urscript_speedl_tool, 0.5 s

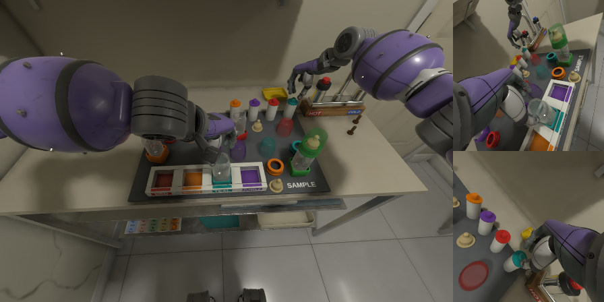R 257 364 545, 0 100 0, -44 0 90, 23, tips 15 28 124, 24 66 125, 6 66 125, -10 40 66. L -14 339 255, 0 100 1, -57 1 -82, 53, tips 15 -13 124, 24 -81 126, 6 -81 126, -10 -43 56. Base. Head -3 53. Camera 488, 0 80 61, 100 0 0

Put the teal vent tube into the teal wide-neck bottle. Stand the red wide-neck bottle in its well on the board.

speedl(in_tool([0.000, 0.000, 0.000, 0.00, 0.00, 0.00]), a=5) # right
rq_move(193) # right
set_thumb([0.000, 0.000, 0.000]) # right
set_index([0.000, 0.000, 0.000]) # right
set_middle([0.000, 0.000, 0.000]) # right
set_ring([0.000, 0.000, 0.000]) # right
speedl(in_tool([-0.070, -0.206, -0.058, -0.01, 0.00, 0.98]), a=5) # left
rq_move(89) # left
set_thumb([0.000, 0.002, 0.000]) # left
set_index([0.000, -0.002, 0.000]) # left
set_middle([0.000, -0.004, 0.000]) # left
set_ring([0.000, 0.004, 0.015]) # left
set_base([0.000, 0.000, 0.000])
set_head([0.00, 0.00])
